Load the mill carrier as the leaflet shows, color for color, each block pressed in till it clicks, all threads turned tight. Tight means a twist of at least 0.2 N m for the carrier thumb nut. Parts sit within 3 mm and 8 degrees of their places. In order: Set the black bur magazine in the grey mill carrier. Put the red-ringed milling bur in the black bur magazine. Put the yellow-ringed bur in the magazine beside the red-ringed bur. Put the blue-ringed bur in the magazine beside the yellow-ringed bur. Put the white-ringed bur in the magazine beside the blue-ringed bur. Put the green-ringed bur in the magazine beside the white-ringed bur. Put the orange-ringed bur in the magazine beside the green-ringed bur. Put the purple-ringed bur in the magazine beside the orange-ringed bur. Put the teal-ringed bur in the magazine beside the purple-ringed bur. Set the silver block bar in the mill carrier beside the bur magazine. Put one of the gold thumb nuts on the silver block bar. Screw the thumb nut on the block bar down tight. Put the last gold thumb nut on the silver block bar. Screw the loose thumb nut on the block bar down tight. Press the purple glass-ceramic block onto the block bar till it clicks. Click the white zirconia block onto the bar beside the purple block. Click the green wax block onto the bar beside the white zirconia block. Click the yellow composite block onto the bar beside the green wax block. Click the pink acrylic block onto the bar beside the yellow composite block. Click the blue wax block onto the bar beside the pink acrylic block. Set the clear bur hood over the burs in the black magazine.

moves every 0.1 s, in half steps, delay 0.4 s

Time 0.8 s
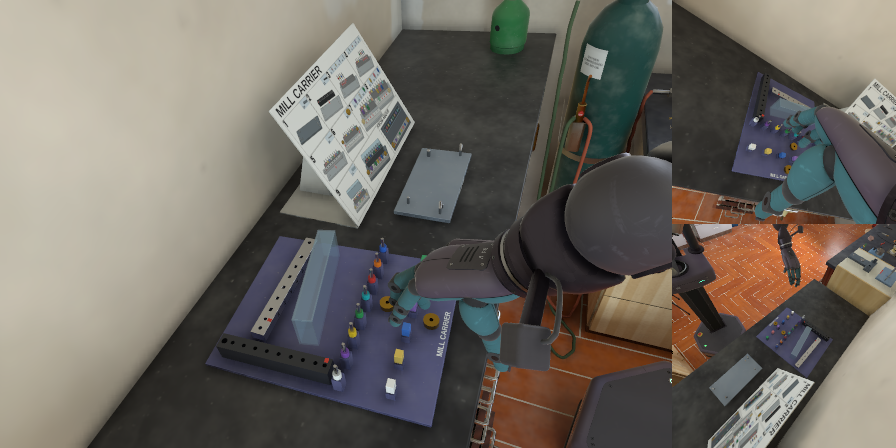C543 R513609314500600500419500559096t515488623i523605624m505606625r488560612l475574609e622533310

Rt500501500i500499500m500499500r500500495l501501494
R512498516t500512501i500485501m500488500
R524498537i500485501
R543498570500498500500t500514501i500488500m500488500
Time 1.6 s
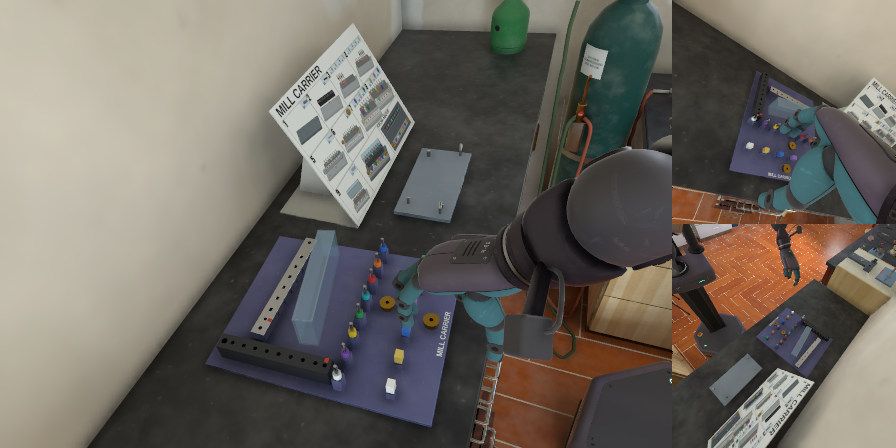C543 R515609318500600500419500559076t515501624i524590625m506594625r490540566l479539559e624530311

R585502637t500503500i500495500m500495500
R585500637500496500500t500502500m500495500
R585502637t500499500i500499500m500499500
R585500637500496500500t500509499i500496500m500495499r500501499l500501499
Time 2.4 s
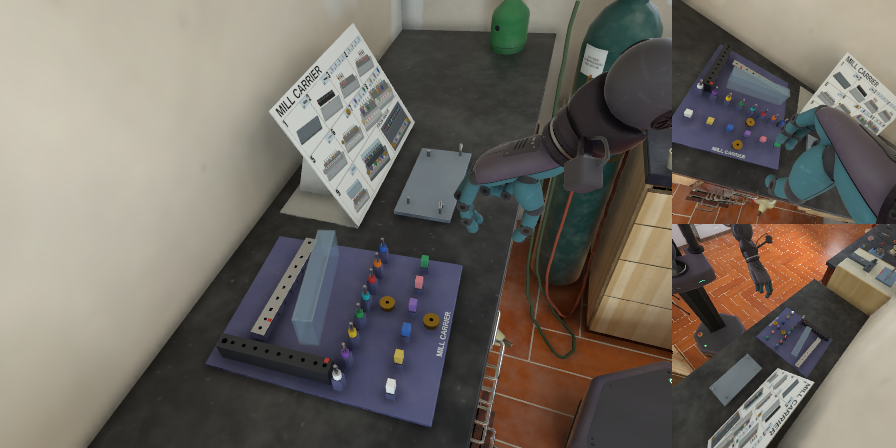C543 R539609358500600500417500555038t515520624i524573625m506573625r490540566l479539559e639513332

R583500635l500500501
R576500623i500501500
R566500603503498500500
R548498572
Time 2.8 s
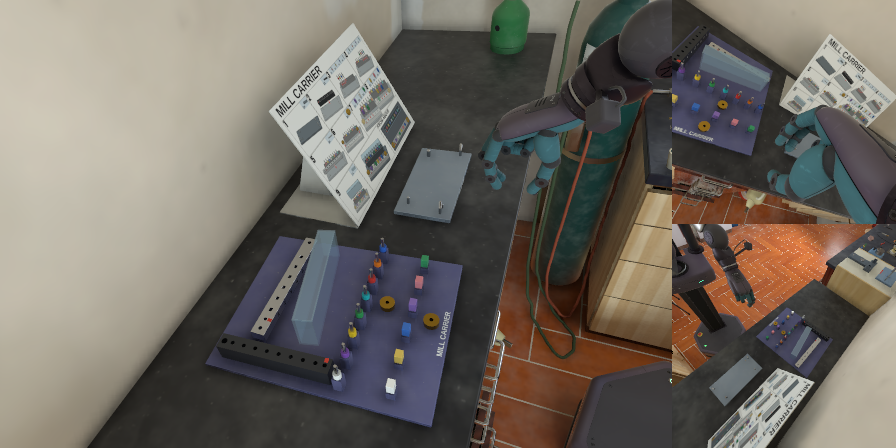C543 R551610379500600499416500554035t515522624i524572625m506572625r490540566l479539559e646508345

R529498541
R513498520
R506500508500500500500
hold
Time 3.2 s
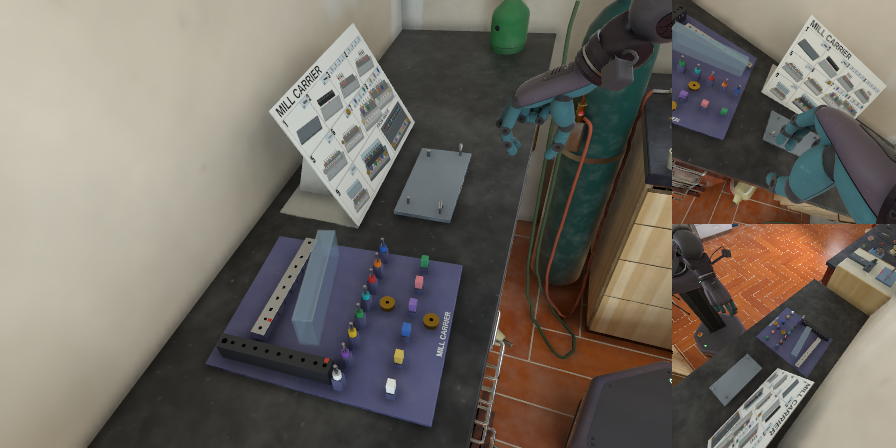C543 R562610396500600500415500553037t515520624i524573625m506573625r490540567l479539560e652507353

hold
hold
hold
hold
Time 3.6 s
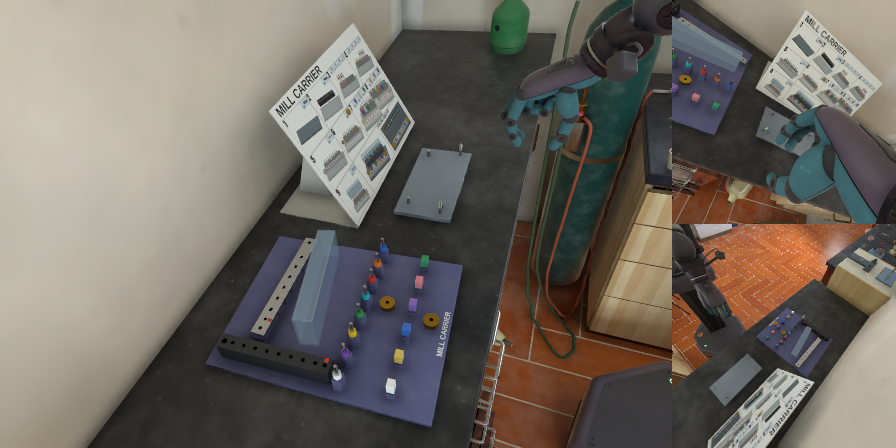C543 R563610399500600500415500553037t515520624i524573625m506573625r490540567l479539560e652507354

hold
R504498502
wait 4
B504503503
B513510511
B525520522
R494502499 B536528531
B543534537
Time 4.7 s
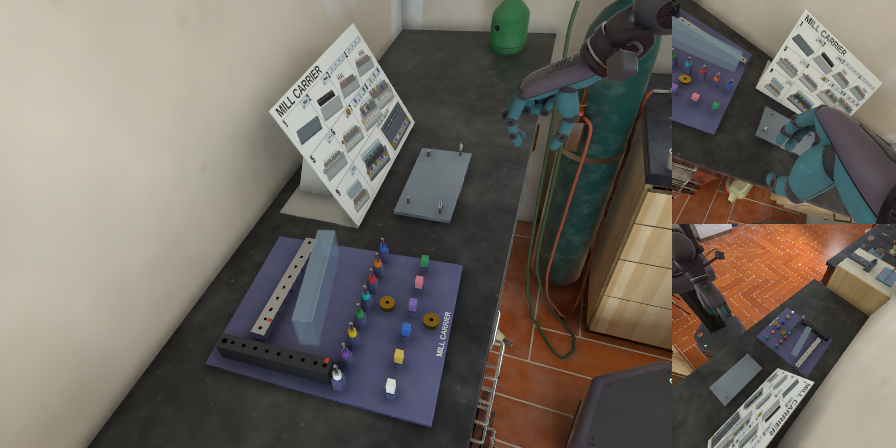C543 R563610399500600500415500553037t515520624i524573625m506573625r490540567l479539560e652507354

B546537539
B544536538
B538531534
B528523526
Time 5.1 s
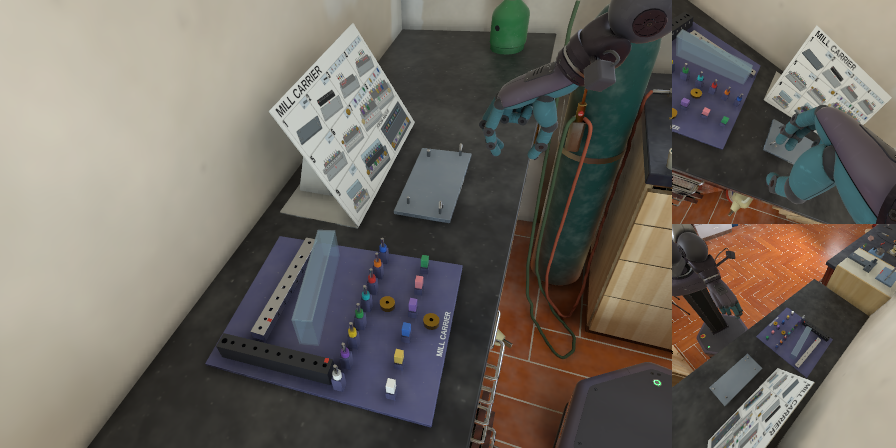C543 R546610390499600500412499547037t515520624i524573625m506573625r490540567l479539560e635507351

B516513515
hold
hold
hold
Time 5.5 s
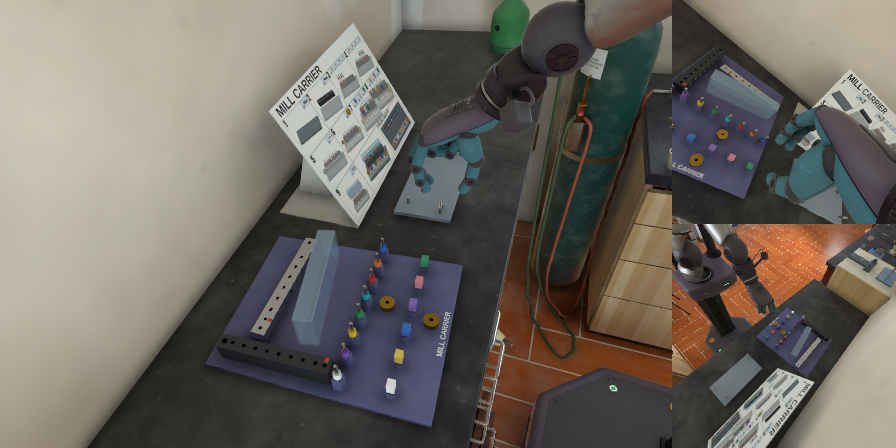C543 R519610375500600500407500537037t515520624i524573625m506573625r490540567l479539560e614507346

hold
hold
hold
hold
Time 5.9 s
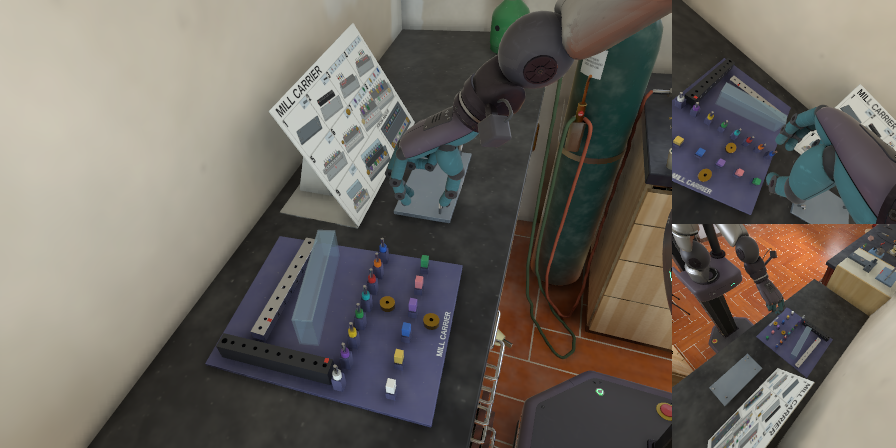C543 R517609372500600500407500536037t515520624i524573625m506573625r490540567l479539560e613506345

hold
R488488495500490500500
R471484487500480500500
R447494479500464500500
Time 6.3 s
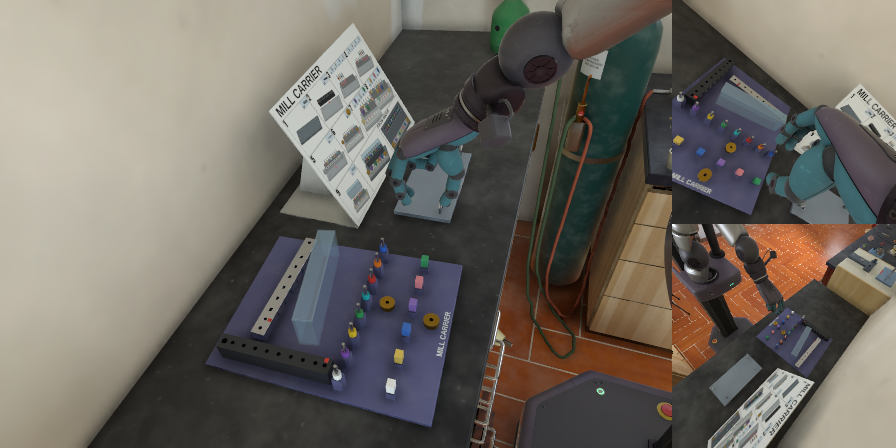C543 R516610372500600500407500536037t515520624i524573625m506573625r490540567l479539560e612507345

R430516472500452500500
R414536467500440500500
R403554462498430501500
R394564457498424501500
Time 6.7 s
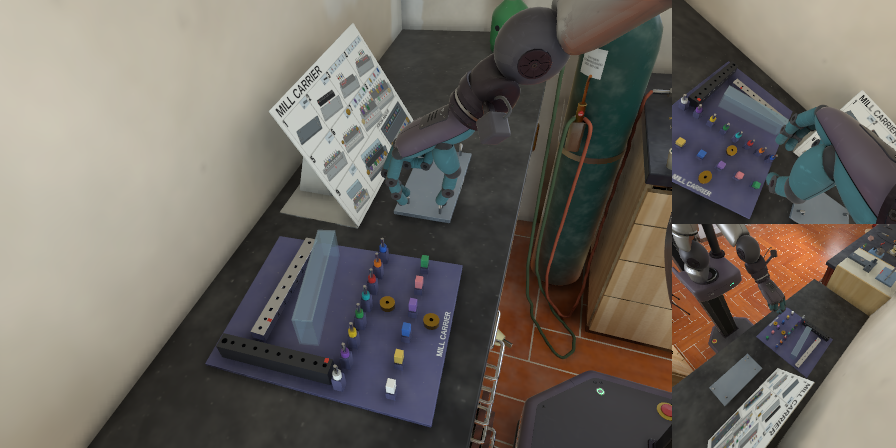C543 R513608371500600501404500528037t515520624i524573625m506573625r490540567l479539560e610507346

R388570455496418502500
R386572454497416504500
R386572454497416504500
R387572453497416504500
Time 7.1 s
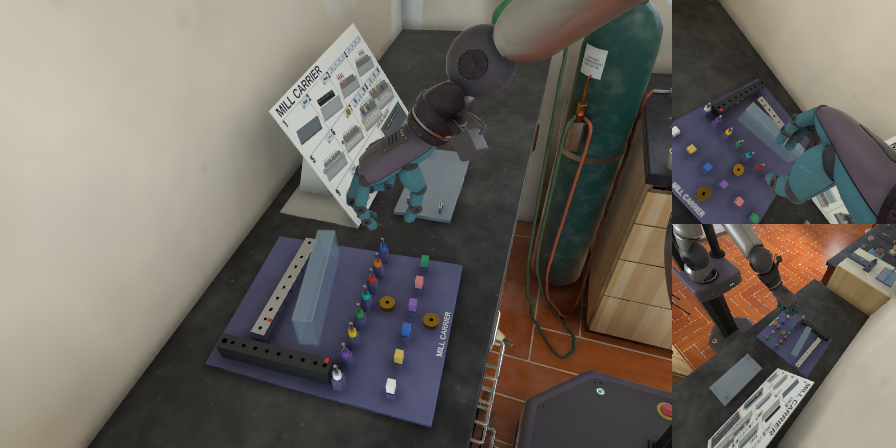C543 R499615365501600501400501494037t515520624i524573625m506573625r490540567l479539560e594511352

R389572453496416502500e365614552
R388574455498416501500e365632538
R388576455498416501500e367652524
R394578457499420503500e374668512
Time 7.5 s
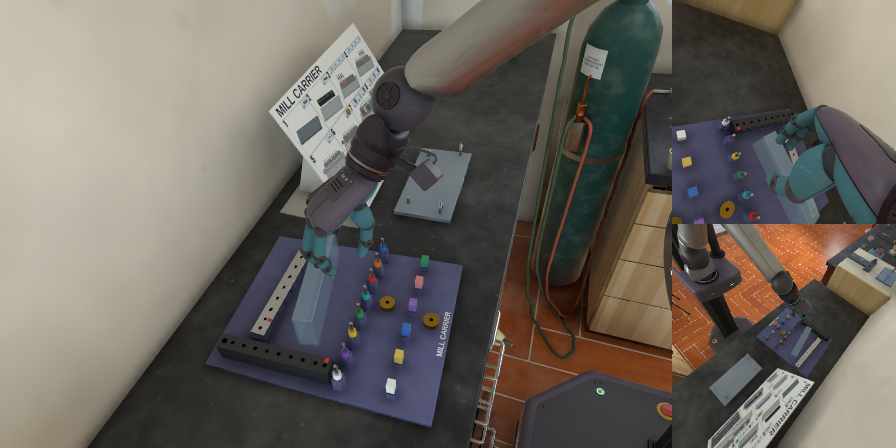C543 R481626358501600501412501452037t515520624i524573625m506573625r490540567l479539560e573522363

R404582461499426503500
R420584466498440501500
R445582476500460500500
R469570487
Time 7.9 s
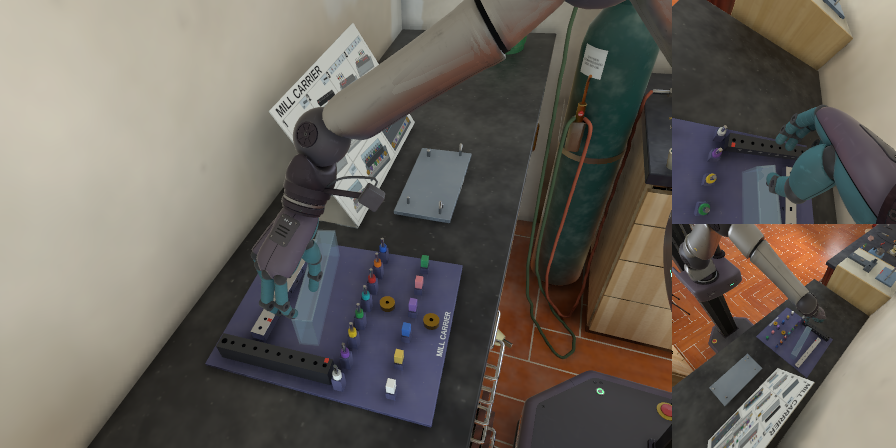C543 R463638351501600500442501419037t515520624i524573625m506573625r490540567l479539560e553543368

R486546494501492502500
hold
hold
hold
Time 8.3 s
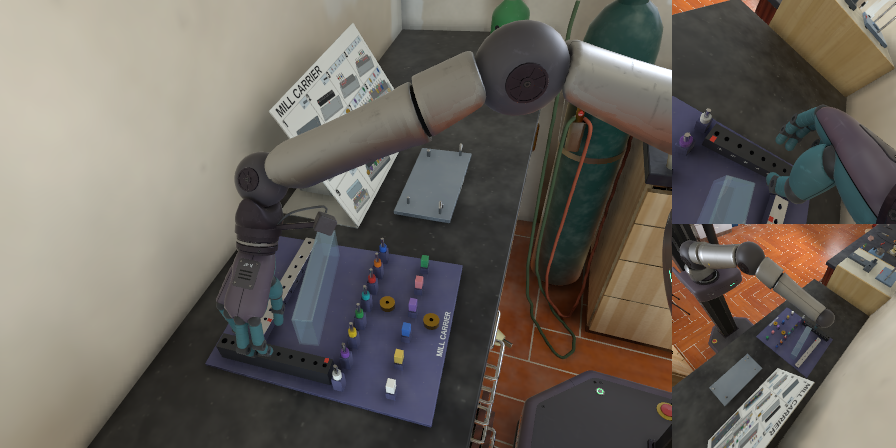C543 R452651346501600500465500406037t515520624i524573625m506573625r490540567l479539560e540567367

hold
hold
R504508503
R504520503498500501500
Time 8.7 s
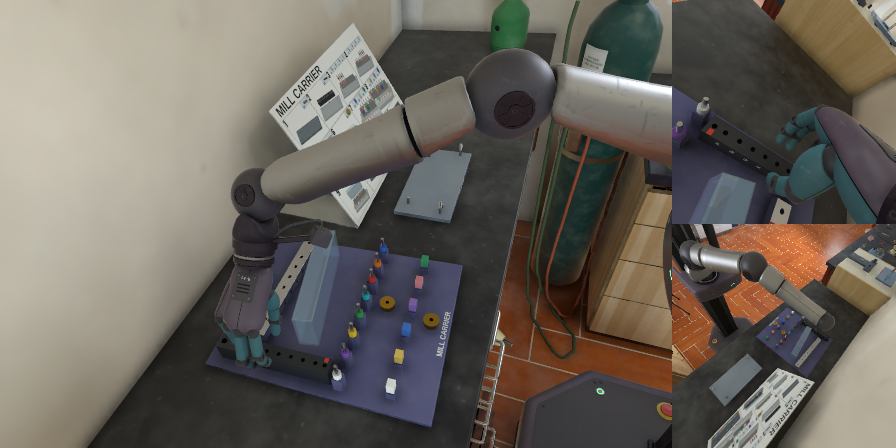C543 R451654346500600500466500406037t515520624i524573625m506573625r490540567l479539560e539571366

R504532503
R503538501
R503534501
R504528498
R503516501
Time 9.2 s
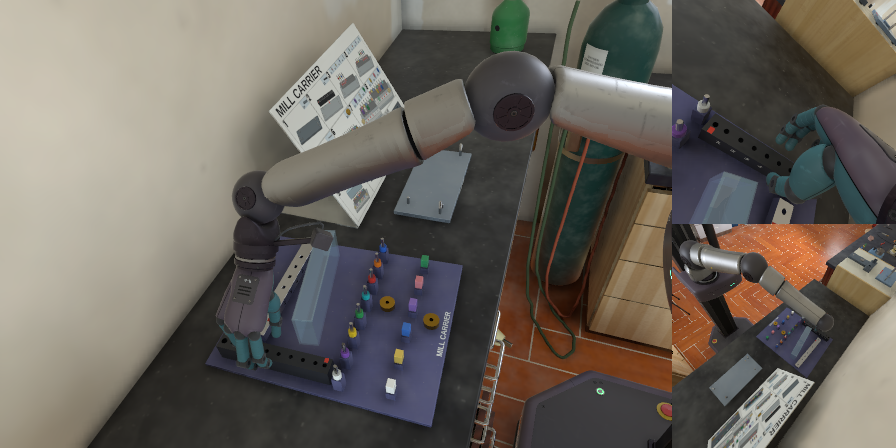C543 R451656346500600500466500406037t515520624i524573625m506573625r490540567l479539560e539572367

R503508501
R503502501
hold
hold
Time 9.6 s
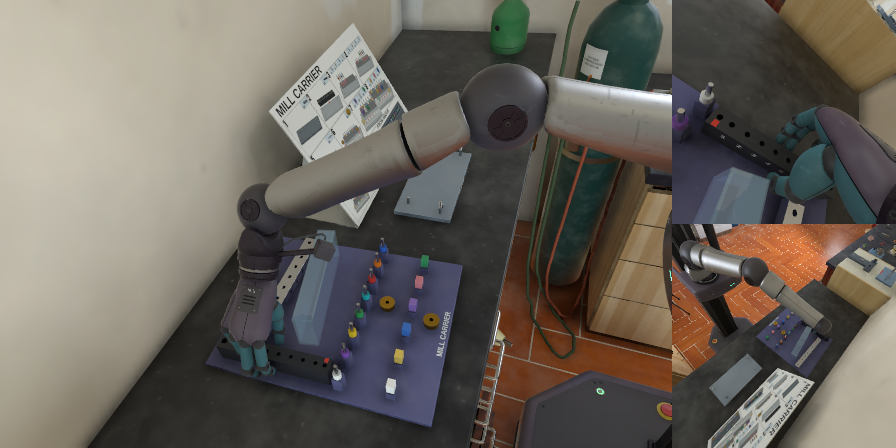C543 R451661346500600500466500406037t515520624i524573625m506573625r490540567l479539560e538575367

hold
hold
hold
R504496500
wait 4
Rt500505500i500495500m500496500
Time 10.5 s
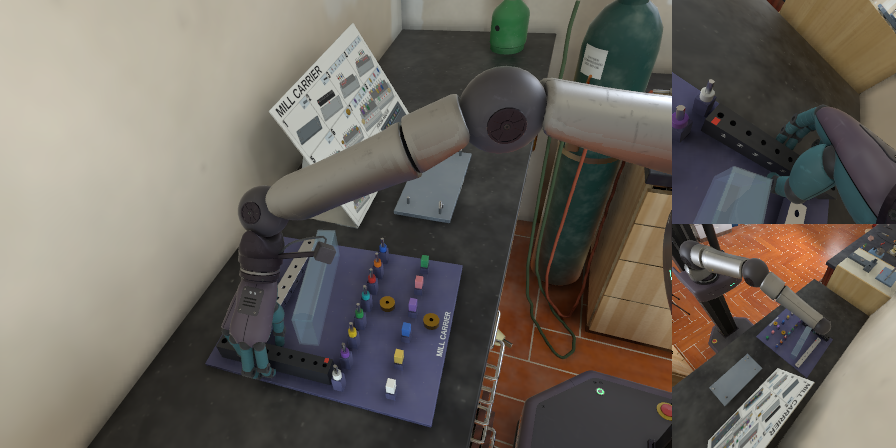C543 R451662346500600500466500406037t515520624i524573625m506573625r490540567l479539560e538575367

hold
Ri500495500m500496500
Rt500504500i500495500m500496500
Ri500495500m500496500
Rt500503500i500497500m500496500
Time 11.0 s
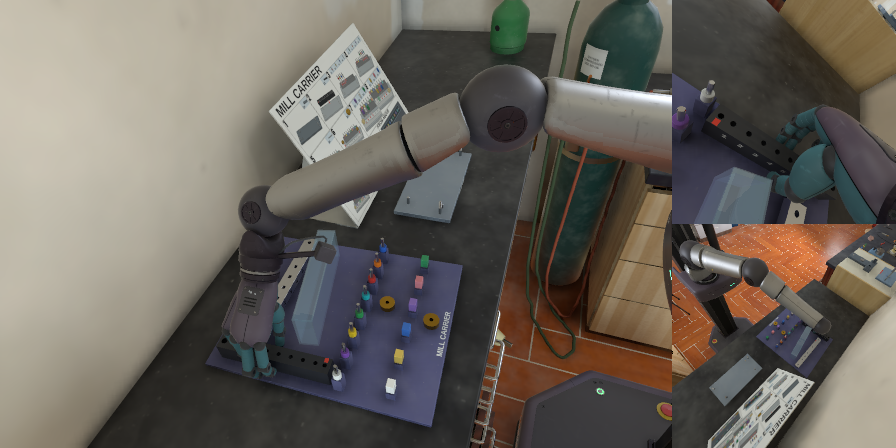C543 R451662346500600500466499406030t515524624i524569625m506570625r490540567l479539560e538575367

Rt500499500i500499500m501500500
Rt500507499i499495499m500497499r500500498l500500499
Rt501516495i499491497m500494497r500500497l500500497
Rt502521493i498488496m499491496r500500497l501500497
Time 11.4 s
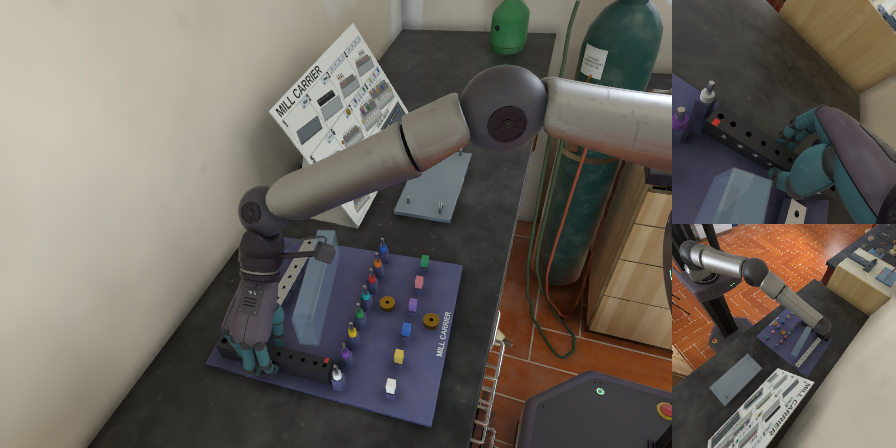C543 R451662346500600500466499406024t515526624i524566626m507566625r490540567l479539560e538575367

Rt502519494r500500497
R503494501t502520494i498488497m499490497r500500497l501501498
R503482501r500500497l500500498
R503466501r500500497l500500498
R503444501i499488496r500500497l500500498
R504428500
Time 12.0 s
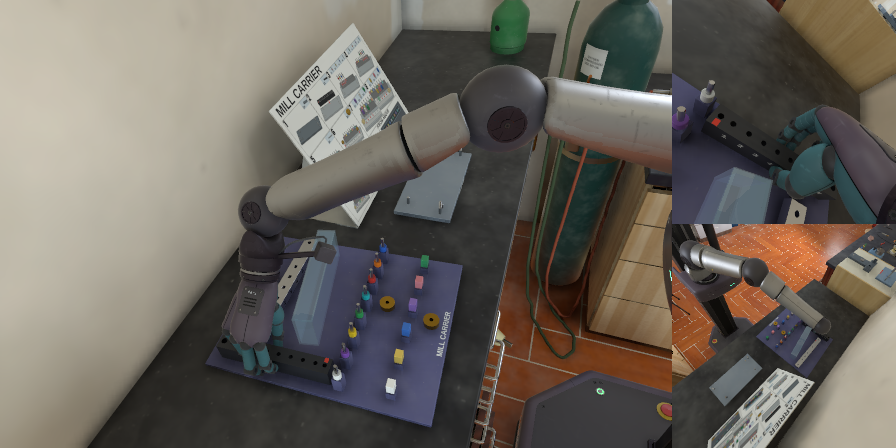C543 R451662346500600499466499406021t515529624i523565625m506565624r490540563l479539557e538575367

R505408502500502500500r500501498l500501498
R506388504500504500500
R514370511500514500500
R527360522500526500500r499501499l500501499
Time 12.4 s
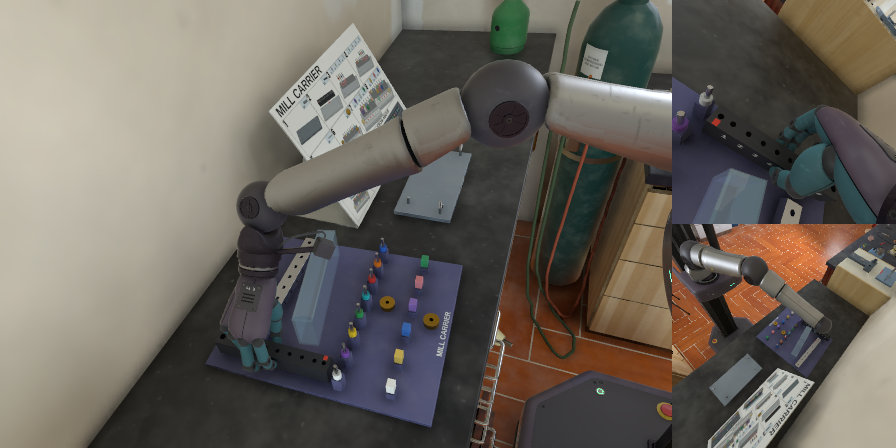C543 R451657346500600500466500406021t515529624i524564626m506564625r491540559l479540554e539571367

R546368539500538500500e571362503
R572390560500544500500
R593426579500548500500r500501499
R607466594499550498500
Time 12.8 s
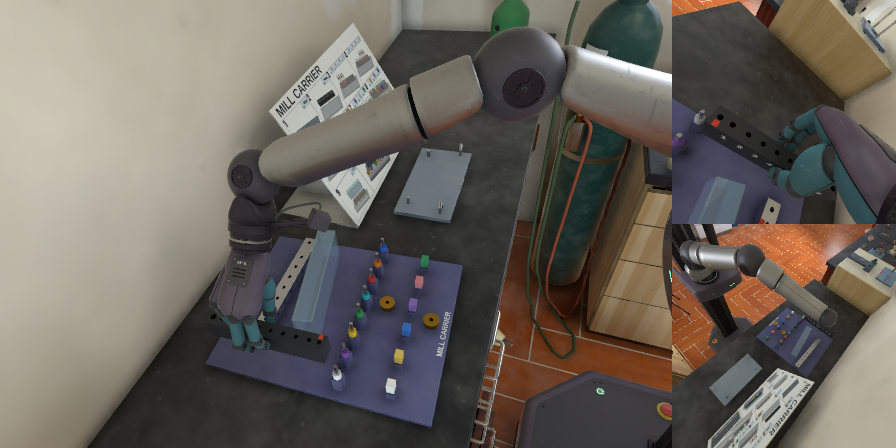C543 R452641346500600500463500407021t515528624i524564626m506564625r491541557l479541552e544558367

R611498606499550498500
R608516614499550498500
R602524619502550499500
R597524623502550499500e563458529
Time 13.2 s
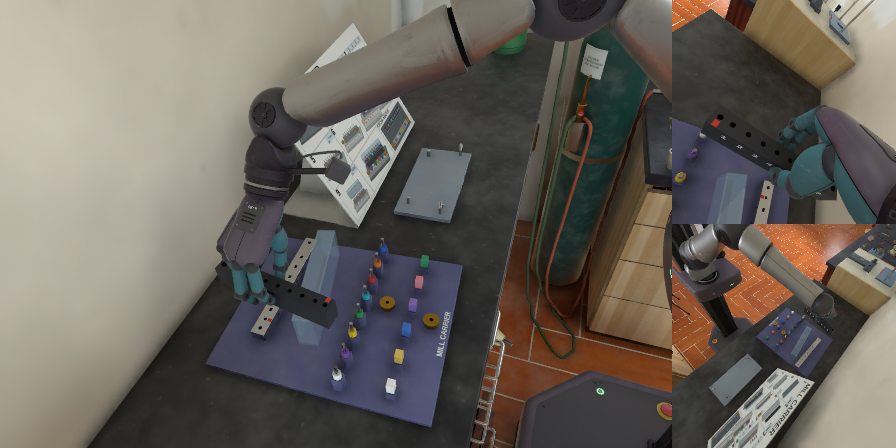C543 R462625355499600500443499418021t515528624i524564626m506564625r490542556l478542551e558537370

R592526626502548499500e556468528
R589526630500548500500e548476530
R586528632500548500500
R582528633500550500500
